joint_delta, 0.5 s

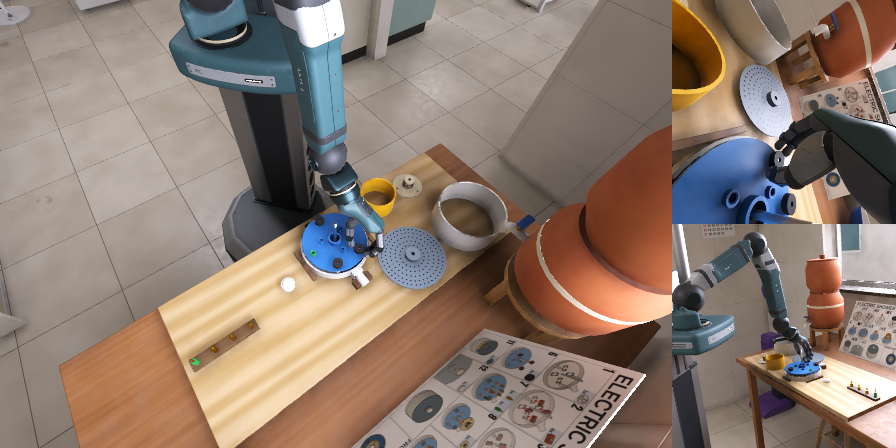R joints -52 55 117 -33 -30, 379 406 71, 33 -8 -94, 24 97 0, 27, tips 15 26 125, 24 68 125, 6 68 125. Torso joints 728. Base. Camera 732 419 748, -51 -10 -86, -23 97 2

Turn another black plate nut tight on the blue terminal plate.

R500500500500500477t501517496i499490498m500490498
